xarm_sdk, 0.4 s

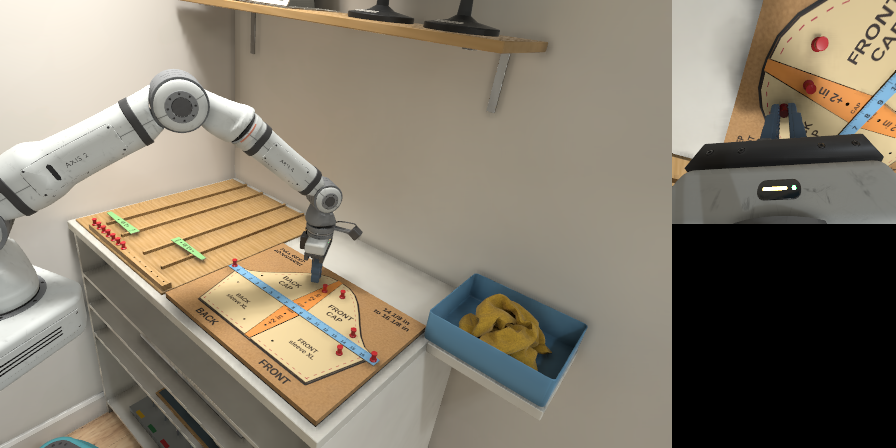R 524 -458 36, 0 0 -100, -98 -18 0, 12. Base. Camera -355 -787 665, 85 28 -45, 36 -93 10
arm.set_servo_cartesian([524.4, -458.0, 36.3, -179.8, -0.3, -79.8])
arm.set_gripper_position(90)
base.move(0.0, 0.0, 0.0)

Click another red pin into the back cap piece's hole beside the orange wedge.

arm.set_servo_cartesian([524.6, -458.1, 37.0, -180.3, -0.1, -79.8])
arm.set_gripper_position(183)
